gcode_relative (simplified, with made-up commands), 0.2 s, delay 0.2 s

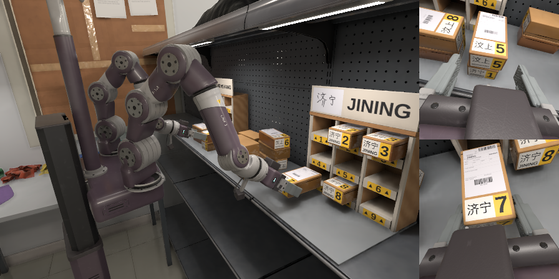R 393 -495 54, 80 -14 -59, -18 -98 -1, 73. L 425 47 90, 91 -7 -41, -8 -100 0, 91. Base. Camera -146 -903 423, 53 79 -31, 82 -57 -6

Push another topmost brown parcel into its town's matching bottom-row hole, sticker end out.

T1 G91 G1 X14.2 Y-3.1 Z0.1 A-0.3 B0.1 C0.0 S70.2
